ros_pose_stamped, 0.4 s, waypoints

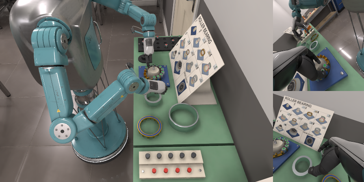R 419 -226 976, 0 43 -91, 100 0 0, 42, tips 15 7 124, 15 86 125, 7 44 74. L 397 38 929, 1 0 -100, -8 100 0, 17, tips 15 -24 124, 16 -70 125, 6 -43 72. Base. Camera 357 -808 1637, -3 67 -75, 100 0 -4
right_pose: {position: {x: 0.4190, y: -0.2255, z: 0.9757}, orientation: {x: -0.689, y: -0.691, z: -0.155, w: 0.153}}
right_gripper: {position: 0.0424}
right_thumb: {thumb_x: 0.0148, thumb_y: 0.0073, thumb_z: 0.1243}
right_index: {index_x: 0.0148, index_y: 0.0857, index_z: 0.1253}
right_middle: {middle_x: 0.0066, middle_y: 0.0437, middle_z: 0.0742}
left_pose: {position: {x: 0.3971, y: 0.0379, z: 0.9287}, orientation: {x: -0.039, y: 0.999, z: 0.000, w: 0.004}}
left_gripper: {position: 0.0168}
left_thumb: {thumb_x: 0.0151, thumb_y: -0.0243, thumb_z: 0.1241}
left_index: {index_x: 0.0157, index_y: -0.0696, index_z: 0.1254}
left_middle: {middle_x: 0.0063, middle_y: -0.0425, middle_z: 0.0724}
base: {forward: 0.0000, left: 0.0000, turn_left: 0.000}

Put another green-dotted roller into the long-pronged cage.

right_pose: {position: {x: 0.4190, y: -0.2252, z: 0.9757}, orientation: {x: -0.689, y: -0.691, z: -0.155, w: 0.153}}
right_gripper: {position: 0.0423}
right_thumb: {thumb_x: 0.0148, thumb_y: 0.0074, thumb_z: 0.1243}
right_index: {index_x: 0.0147, index_y: 0.0859, index_z: 0.1253}
right_middle: {middle_x: 0.0066, middle_y: 0.0439, middle_z: 0.0737}
left_pose: {position: {x: 0.4727, y: 0.1735, z: 0.9346}, orientation: {x: -0.191, y: 0.982, z: 0.001, w: 0.002}}
left_gripper: {position: 0.0188}
left_thumb: {thumb_x: 0.0152, thumb_y: -0.0237, thumb_z: 0.1241}
left_index: {index_x: 0.0156, index_y: -0.0700, index_z: 0.1254}
left_middle: {middle_x: 0.0063, middle_y: -0.0434, middle_z: 0.0741}
